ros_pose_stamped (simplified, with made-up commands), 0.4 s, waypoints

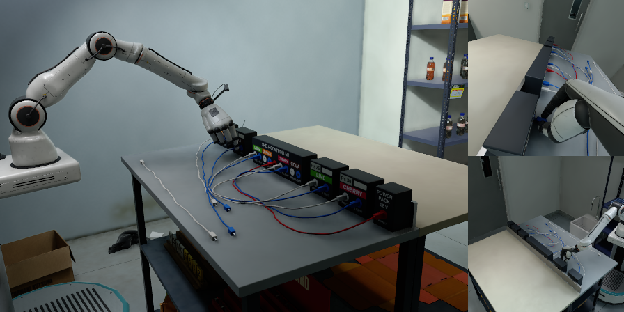R 772 -259 52, 37 -8 -92, -32 -94 -5, 0, tips 22 52 176, 23 81 178, 9 64 90, -15 61 80, -31 59 73. Base. Camera -208 -1604 492, 56 78 -28, 80 -60 -4
pose: {position: {x: 0.7722, y: -0.2591, z: 0.0519}, orientation: {x: 0.967, y: -0.166, z: 0.194, w: 0.009}}
gripper: {position: 0.0000}
thumb: {thumb_x: 0.0216, thumb_y: 0.0524, thumb_z: 0.1761}
index: {index_x: 0.0226, index_y: 0.0810, index_z: 0.1783}
middle: {middle_x: 0.0093, middle_y: 0.0639, middle_z: 0.0902}
ring: {ring_x: -0.0147, ring_y: 0.0610, ring_z: 0.0804}
little: {little_x: -0.0311, little_y: 0.0594, little_z: 0.0730}
base: {forward: 0.0000, left: 0.0000, turn_left: 0.000}

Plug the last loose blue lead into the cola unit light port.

pose: {position: {x: 0.7791, y: -0.2574, z: 0.0501}, orientation: {x: 0.967, y: -0.165, z: 0.195, w: 0.009}}
thumb: {thumb_x: 0.0247, thumb_y: 0.0698, thumb_z: 0.1703}
index: {index_x: 0.0256, index_y: 0.0621, index_z: 0.1713}
middle: {middle_x: 0.0092, middle_y: 0.0639, middle_z: 0.0900}
ring: {ring_x: -0.0149, ring_y: 0.0608, ring_z: 0.0800}
little: {little_x: -0.0311, little_y: 0.0594, little_z: 0.0720}
base: {forward: 0.0002, left: 0.0000, turn_left: 0.000}
